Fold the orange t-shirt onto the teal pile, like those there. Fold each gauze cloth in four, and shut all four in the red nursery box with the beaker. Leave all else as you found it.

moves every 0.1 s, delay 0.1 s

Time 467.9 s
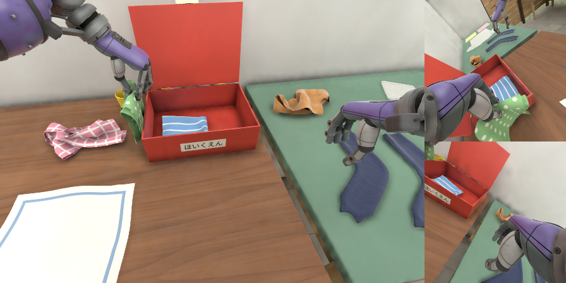C546 R564575318500600500490500600042t515518624i521576626m504575625r487576622e622521242 L453569357487599498402487483000t514465625i522450626m504450625r487453621e406523289 E506546

L517506503499500503500
L515506503500500504500
L514507502500500504500
L513507502500500503500
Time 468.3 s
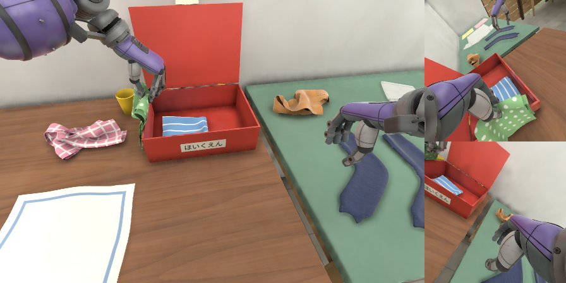C546 R564575318500600500490500600042t515518624i521576626m504575625r487576622e622521242 L458571358483598497403483483000t514465625i522450626m504450625r487453621e411523293 E506546

L513508502499500503500
L512508502499500504500
L513508502500500504500
L512508502500500503500
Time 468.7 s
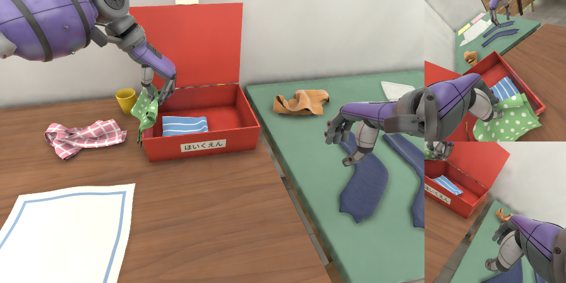C546 R564575318500600500490500600042t515518624i521576626m504575625r487576622e622521242 L464575359477597496404477484001t514465625i522450626m504450625r487453621e416523295 E506546

L512509502499500503500
L512509502499500504500
L512508502500500503500
L511507502500500503500
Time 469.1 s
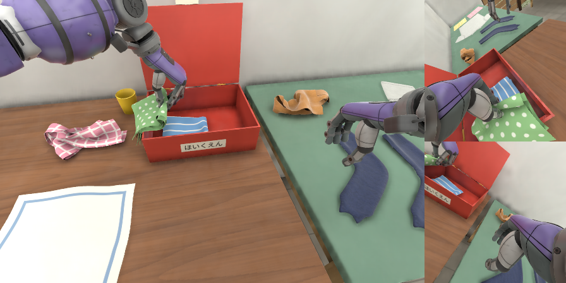C546 R564575318500600500490500600042t515518624i521576626m504575625r487576622e622521242 L469578360473596495405472484001t514465625i522450626m504450625r487453621e421524298 E506546

L511507502500500503500
L511507502500500503500
L512507502500500503500
L511507502499500503500
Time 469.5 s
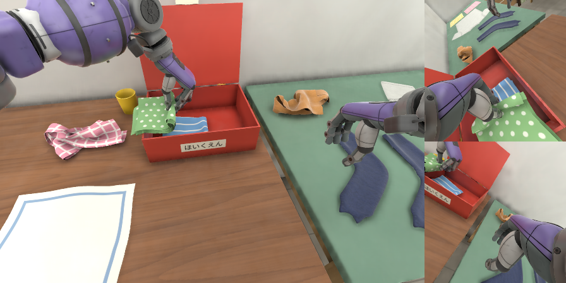C546 R564575318500600500490500600042t515518624i521576626m504575625r487576622e622520242 L474581360468595495407468484000t514465625i522450626m504450625r487453621e426525300 E506546

L511507502499500503500
L510508502500500502500
L510508502500500502500e513500504
L510507502500500503500
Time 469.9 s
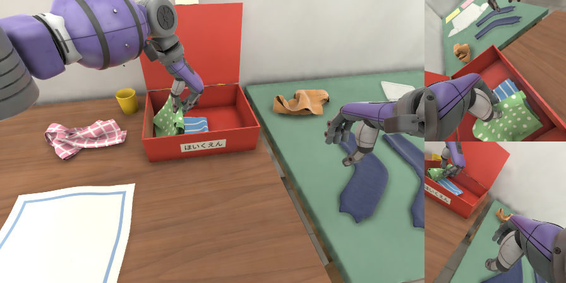C546 R564575318500600500490500600042t515518624i521576626m504575625r487576622e622520242 L478584361465593494408464484000t514465625i522450626m504450625r487453621e432526302 E506546

L510506502500500503500
L509507501500500503500
L509508501
L509509502499500502500
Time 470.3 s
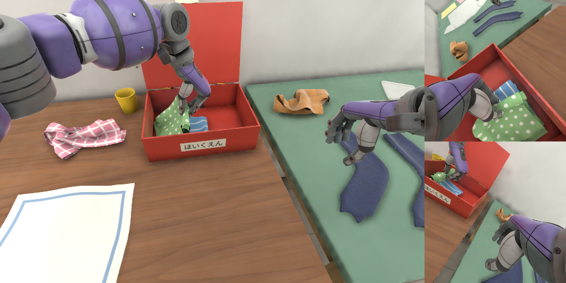C546 R564574318500600500490500600042t515518624i521576626m504575625r487576622e622520241 L482587362461592494410460484000t514465625i522450626m504450625r487453621e438526303 E506546

L509509502499500502500
L508510501500500503500
L508509501500500503500
L508510501
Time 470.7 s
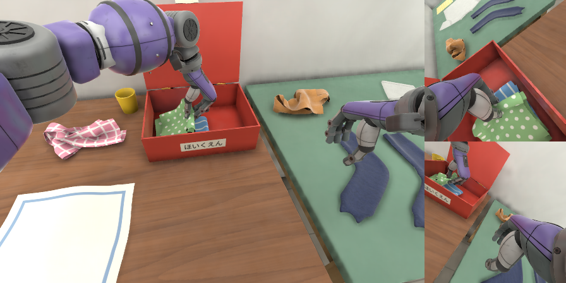C546 R564574318500600500490500600042t515518624i521576626m504575625r487576622e622520241 L485590362458590493411457484000t514465625i522450626m504450625r487453621e444528304 E506546

L507510502500500502500
L507510502500500502500
L506509501500500502500
L505509501
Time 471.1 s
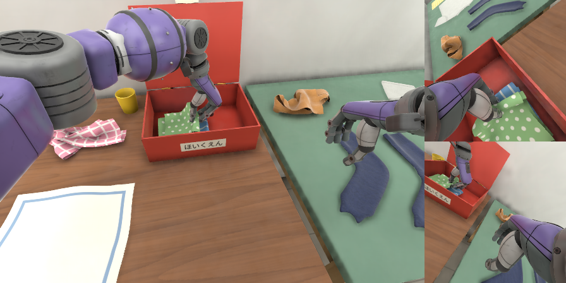C546 R564574318500600500490500600042t515518624i521576626m504575625r487576622e622520241 L488594363455589492412455485000t514465625i522450626m504450625r487453621e450531304 E506546

L505508501500500501500
L504506501
L502504500500500501500
L501502500
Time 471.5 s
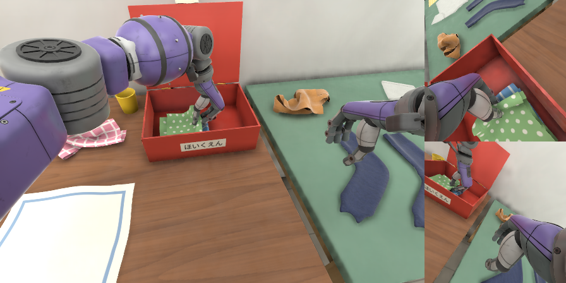C546 R564574318500600500490500600042t515518624i521576626m504575625r487576622e622520241 L489597363454588492413453485000t514465625i522450626m504450625r487453621e453533304 E506546

hold
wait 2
Lt502485495i499506498m500502499r500498501
Lt501497498i499494500m500492500r499487502
L501499500t501511499i499482501m500484500r499478501
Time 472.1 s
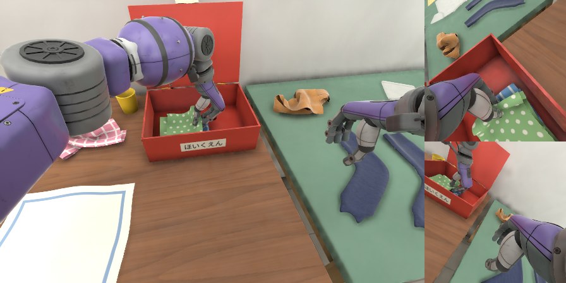C546 R564574318500600500490500600042t515518624i521576626m504575625r487576622e622520241 L490598363454588492413453485001t514465625i522450626m504449626r487453621e454533304 E506546

L501499500500500499500t501516500i499478501m501481500r499477500
L501498500500500498500t500517500i500480499m500485500r501485499
L500499500500500498500t500509500i500489498m500490500r501491499
L501499500500500498500
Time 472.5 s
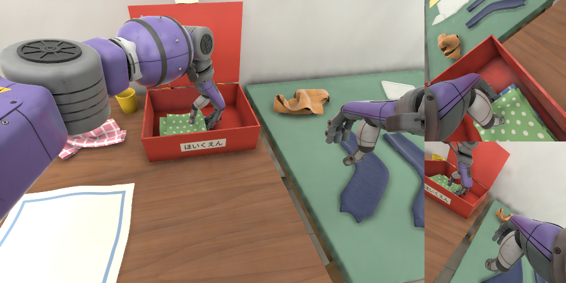C546 R564574318500600500490500600042t515518624i521576626m504575625r487576622e622520241 L490597363455589492412454485036t515480625i521428626m504429626r487428622e454533304 E506546

L502499500501500498500
L502499500501500497500
L502499501501500496500
L501499501500500495500
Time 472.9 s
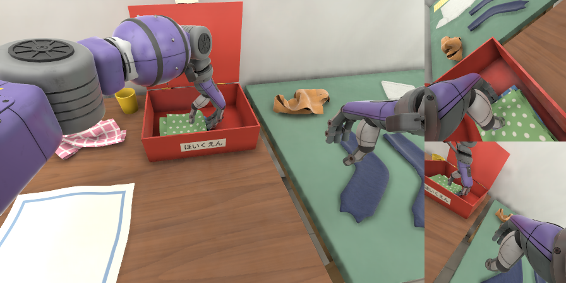C546 R564574318500600500490500600042t515518624i521576626m504575625r487576622e622520241 L491597364458591493411458484040t515481625i521426625m504426626r487425622e452533304 E506546

L502499500500500495500t500499500
L502500500501500495500
L503500501501500494500
L504500501501500493500
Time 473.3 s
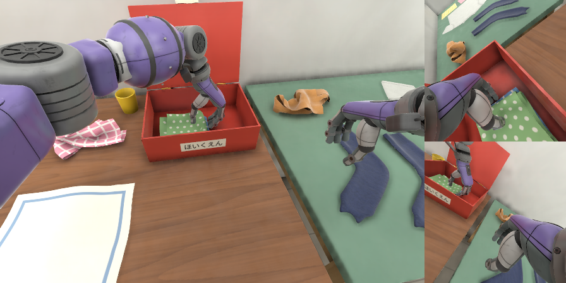C546 R564574318500600500490500600042t515518624i521576626m504575625r487576622e622520241 L492597364465594494408465484040t515481625i521426625m504426626r487425622e449533304 E506546

L505500501501500493500e492500499
L505501501501500493500
L506500501501500492500
L507501501502500491500
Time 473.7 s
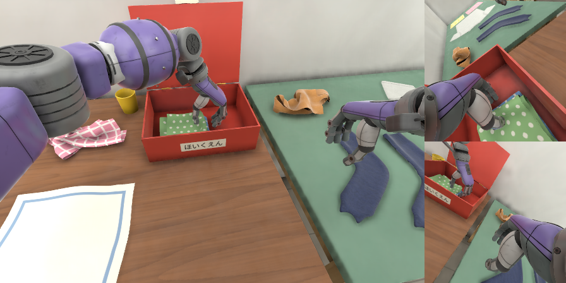C546 R564575318500600500490500600042t515518624i521576626m504575625r487576622e622520241 L494597364475597495405474484040t515481625i521426625m504426626r487425622e445534304 E506546

L508500502502500491500
L508501501501500493500
L508500502501500494500
L508500502501500494500
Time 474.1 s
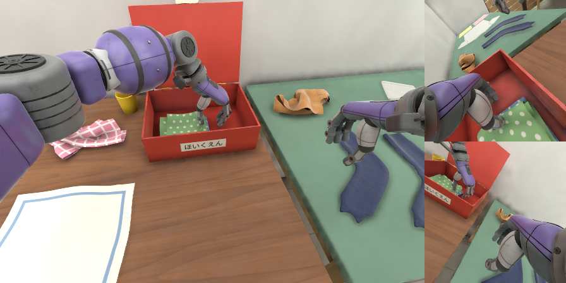C546 R564575318500600500490500600042t515518624i521576626m504575625r487576622e622520241 L498597365486599498402486483040t515481625i521426625m504426626r487425622e443536304 E506546

L509500502501500494500
L509500501501500495500
L509500501501500496500
L507499501500500496500
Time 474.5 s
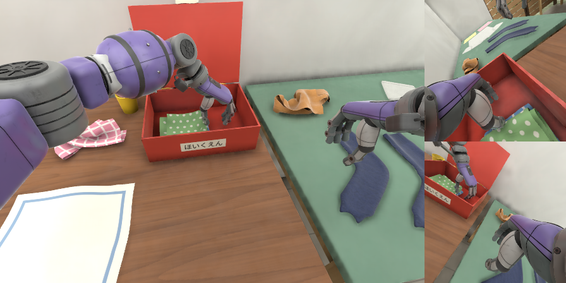C546 R564575318500600500490500600042t515518624i521576626m504575625r487576622e622520241 L502597366494600499402494483040t515480625i521426625m504426626r487425622e443538303 E506546

L505499501500500497500
L503496500500500497500
L502492500
L501488500501500498500
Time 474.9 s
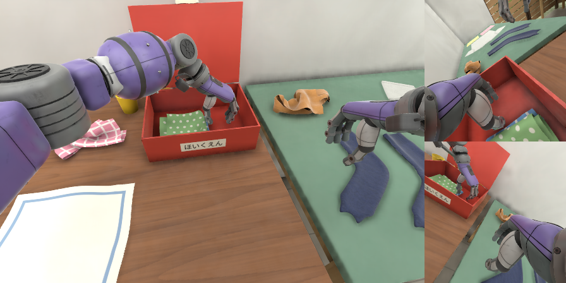C546 R564575318500600500490500600042t515518624i521576626m504575625r487576622e622520241 L504596366498600499401498483040t515480625i521426625m504426626r487425622e443539303 E506546

L501486500
L500485500500500499500
L500485500
L500486500
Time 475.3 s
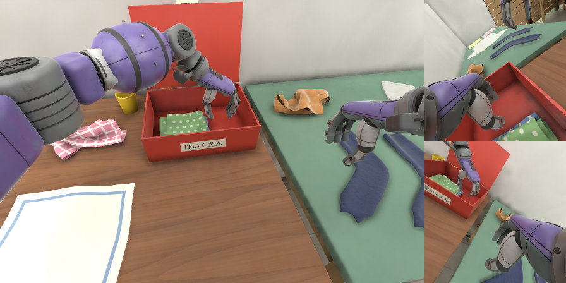C546 R564575318500600500490500600042t515518624i521576626m504575625r487576622e622520241 L505590366500600500401500483040t515480625i521426625m504426626r487425622e441537303 E506546

L499487500e499490501
L498486500
L498484500
L498484499
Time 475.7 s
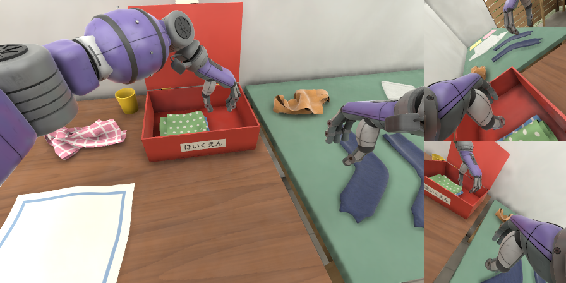C546 R564575318500600500490500600042t515518624i521576626m504575625r487576622e622520242 L504584366500600500401500483040t515480625i521426625m504426626r487425622e441534304 E506546

L497483500
L496483500
L495484499
L496486499
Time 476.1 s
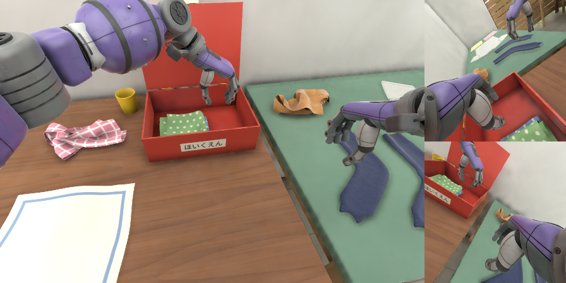C546 R564575318500600500490500600042t515518624i521576626m504575625r487576622e622520242 L503578366500600500401500483040t515480625i521426625m504426626r487425622e439531303 E506546

L497490499
hold
L500499500
hold
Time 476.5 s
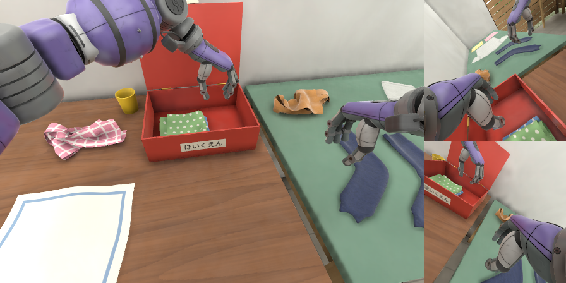C546 R564575318500600500490500600042t515518624i521576626m504575625r487576622e622520242 L502574366500600500401500483040t515480625i521426625m504426626r487425622e438529303 E506546

L500500500
R499500500t500498500i500502500m500503500r500503500 L499499500t500503500i500497500m500497500r500498500
R495499501t500493500i500507500m500507500r500507500 L498497498500499500500t500508500i500492500m500492500r500492500
R489499503500501500500 L496493495500497500500r500493500
R481498505500503500500 L492488490500494500500
R476498506500503500500 L489485487500492500500e471487492
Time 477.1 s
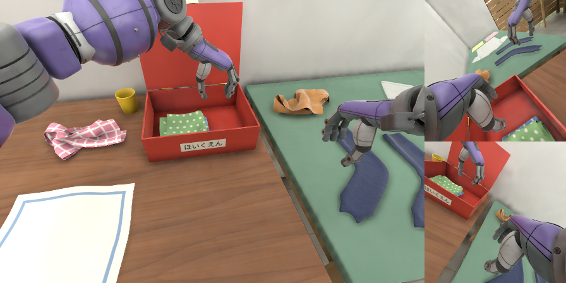C546 R562574319500600500491500600053t515513624i521581626m504581625r487581622e621520244 L501573365500600500402500481052t515486625i521419625m504419626r487419622e436528303 E506546

R476497506500503500500 L489487486500490500500e472486491
R479498505500503499500 L490492485500490500500e473490490
R482497505500503500500 L490494485500489499500e474492490
R485500503500502500500 L489500486499489500500e477495490
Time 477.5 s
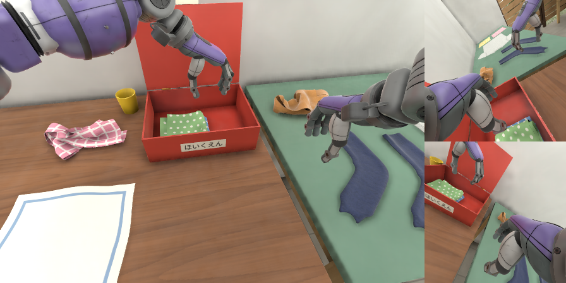C546 R553573321500600500495500600056t515511624i521582626m504582625r487582622e616517253 L497567359500600501405500468055t515488625i521418625m504418626r487418622e424523299 E506546

R486497504500502500500 L490498487500489500500e481491491
R486499503500502500500 L491501486500488500500
R487498503500502500500 L491501486500488499500
R487498503500502500500 L490501486499487500500
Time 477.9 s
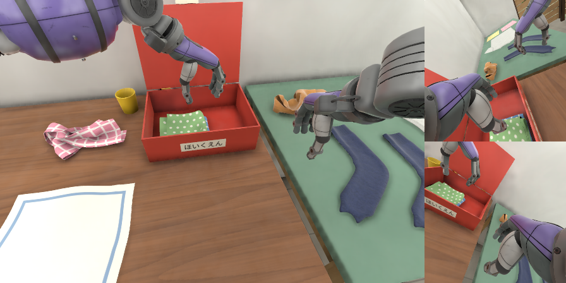C546 R547573322500600500498500600056t515511624i521582626m504582625r487582622e612515260 L493567354500600500410500455055t515488625i521418625m504418626r487418622e415520295 E506546

R488498503500502500500 L491500487499487500500
R488499503500502500500 L491500487500487500500
R489499503500502500500 L491500487500486500500
R489499502500502500500 L491501487500486500500
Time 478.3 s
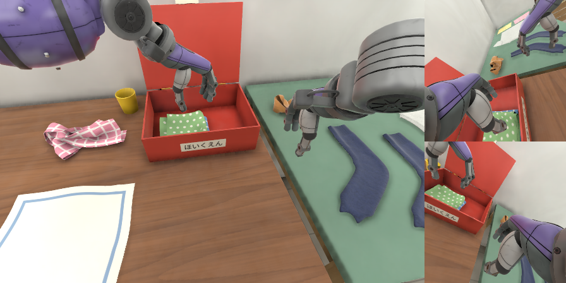C546 R541572323500600500501500600056t515511624i521582626m504582625r487582622e608513265 L489567348500600500422500438055t515488625i521418625m504418626r487418622e409517290 E506546

R490499502500502500500 L491501487500485500500e490492491
R491499502500502500500 L491502487499485500500e490492491
R492499502500502500500 L491501487499484500500
R492499502 L492502487500484500500
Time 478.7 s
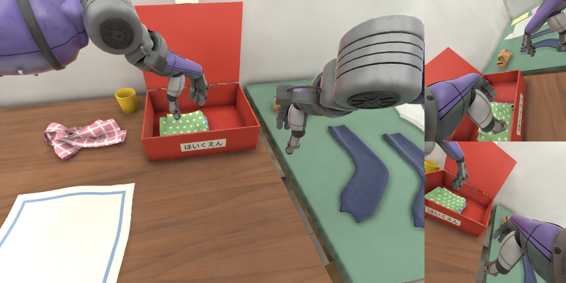C546 R537572324500600500504500600056t515511624i521582626m504582625r487582622e605512269 L485568342500600500437500423055t515488625i521418625m504418626r487418622e404514286 E506546

R493499502500501500500 L492503488500483500500
R494499502500502500500 L492503488500483500500
R495499501 L492503488500483500500
R496499501501501500500 L493503488499483500500
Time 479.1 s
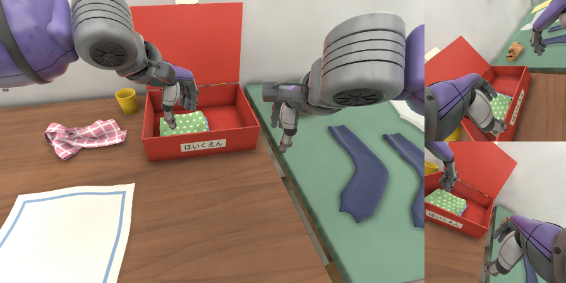C546 R534571325500600500506500600056t515511624i521582626m504582625r487582622e602512271 L482569338500600500454501411055t515488625i521418625m504418626r487418622e402514284 E506546

R497499501501501500500 L493503488499482500500e504495501
R498500501500501500500e496495502 L494504489500482501500
R499500500e497496501 L495503491500485501500
R499499500 L496503494500490500500
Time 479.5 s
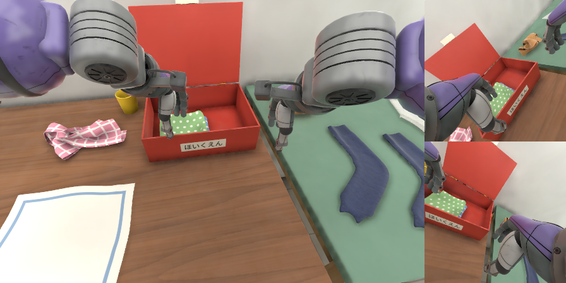C546 R533571325500600500508500600056t515511624i521582626m504582625r487582622e601511272 L479570332500600500481500402055t515488625i521418625m504418626r487418622e402512284 E506546

L498501496500494500500
L499500499
hold
hold
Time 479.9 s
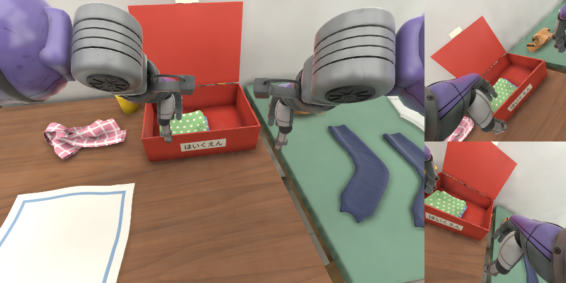C546 R532571325500600500508500600056t515511624i521582626m504582625r487582622e600510272 L478571330500600501492501400055t515488625i521418625m504418626r487418622e403512285 E506546

B498501501
B495505504
B490511509
B484517513
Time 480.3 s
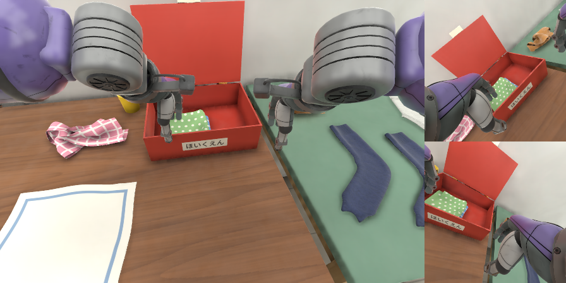C546 R532571325500600500508500600056t515511624i521582626m504582625r487582622e600510272 L478571330500600500492500400055t515488625i521418625m504418626r487418622e402512284 E506546

B479522518
B474527522
B470530525
B467533527
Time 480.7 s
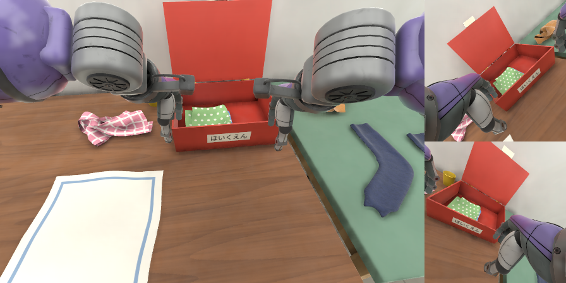C546 R532571325500600500508500600056t515511624i521582626m504582625r487582622e602510273 L478571330500600500492500400055t515488625i521418625m504418626r487418622e405512287 E506546

B466535529
B464537530
B464536530
B464536530
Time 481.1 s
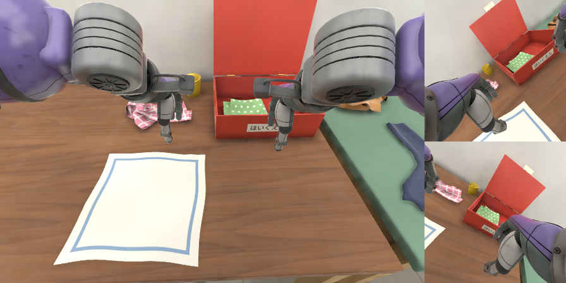C546 R533571325500600500508500600056t515511624i521582626m504582625r487582622e603510273 L478571330500600500491500400055t515488625i521418625m504418626r487418622e406512287 E506546

B466535529
B469532526
B472529524
B476524520
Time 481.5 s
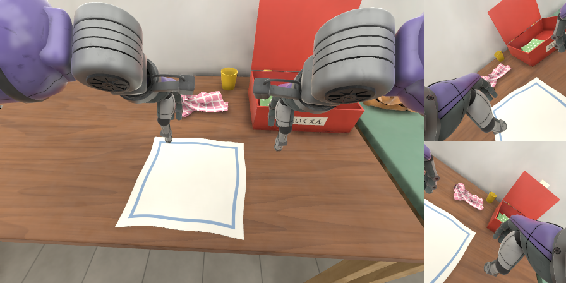C546 R533571325500600500508500600056t515511624i521582626m504582625r487582622e603510273 L478571330500600500491500400055t515488625i521418625m504418626r487418622e405512287 E506546

B481519516
B486514512
B492509507
hold
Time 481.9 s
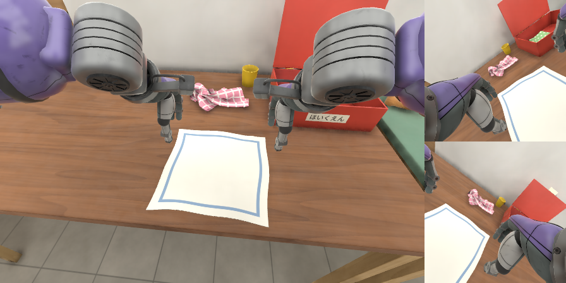C546 R533571325500600500508500600056t515511624i521582626m504582625r487582622e601510273 L478571330500600501491501400055t515488625i521418625m504418626r487418622e404512286 E506546

hold
hold
hold
hold
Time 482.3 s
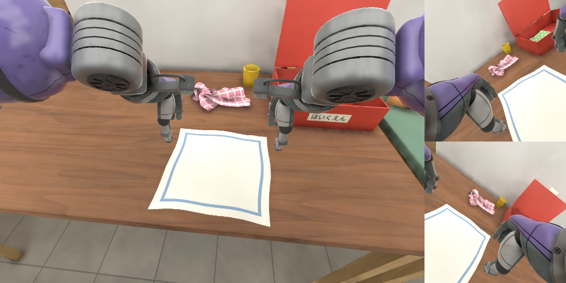C546 R532571325500600500508500600056t515511624i521582626m504582625r487582622e600510272 L478571330500600500491500400055t515488625i521418625m504418626r487418622e403512285 E506546

E498501
E488506
E477512
E475513
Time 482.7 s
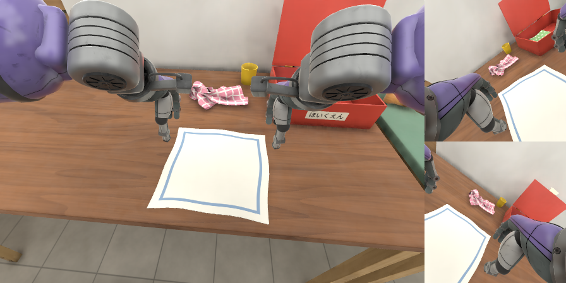C547 R530570326500600500506500600056t515511624i521582626m504582625r487582622e599510275 L475570330500600500494500400055t515488625i521418625m504418626r487418622e402512283 E504546

hold
hold
hold
hold
